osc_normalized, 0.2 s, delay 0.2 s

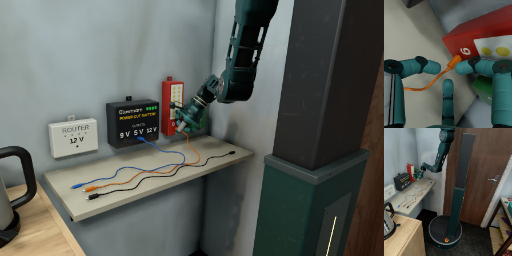R 530 -115 92, 62 3 -78, 43 -85 31, 26, tips 0 -21 137, 18 11 136, -18 11 136. Base. Camera -363 542 433, 75 -60 -29, -62 -79 5

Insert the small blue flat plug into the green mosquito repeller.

[-0.094, 0.218, 0.070, -0.041, 0.024, 0.182, 0.65, 0.000, 0.000, 0.000, -0.008, 0.003, 0.002, 0.000, 0.000, 0.000, 0.000, 0.000, 0.000]
